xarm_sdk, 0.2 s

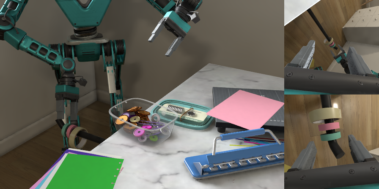R 493 -119 601, 55 -10 -83, 66 -56 50, 74. L 572 240 894, 33 -65 -69, -7 -74 67, 74. Camera 1710 -60 1271, -88 18 -44, 20 98 -1
right.set_servo_cartesian([493.1, -119.4, 601.4, 149.0, -14.0, 57.9])
right.set_gripper_position(667)
left.set_servo_cartesian([571.7, 239.9, 894.4, 135.8, -17.0, 10.5])
left.set_gripper_position(667)

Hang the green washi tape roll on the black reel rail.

right.set_servo_cartesian([479.1, -117.3, 642.5, 149.1, -13.9, 57.8])
left.set_servo_cartesian([571.6, 239.9, 894.5, 135.8, -17.0, 10.5])
